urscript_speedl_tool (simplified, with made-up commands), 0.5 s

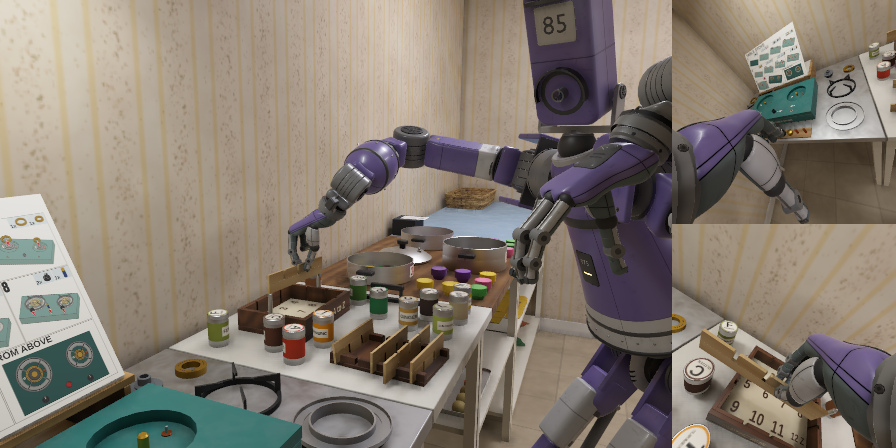R -76 299 1155, -4 100 -2, -89 -3 46, 0, tips 15 39 124, 24 55 125, 6 54 125, -10 43 56. L 257 146 553, 0 100 0, 99 0 14, 96, tips 15 12 123, 21 -106 124, 4 -106 125, -13 -107 122. Base. Camera 1292, 0 17 98, 100 1 0

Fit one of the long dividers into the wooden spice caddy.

right: speedl(in_tool([-0.127, 0.136, 0.067, -0.03, 0.04, -0.05]), a=5)
right: rq_move(255)
right: set_thumb([0.000, 0.000, 0.000])
right: set_index([0.000, 0.000, 0.000])
right: set_middle([0.000, 0.000, 0.000])
right: set_ring([0.000, 0.000, 0.000])
left: speedl(in_tool([0.000, 0.000, 0.000, 0.00, 0.00, 0.00]), a=5)
left: rq_move(0)
left: set_thumb([0.000, 0.000, 0.000])
left: set_index([0.000, 0.000, 0.000])
left: set_middle([0.000, 0.000, 0.000])
left: set_ring([0.000, 0.000, 0.000])
set_base([0.000, 0.000, 0.000])
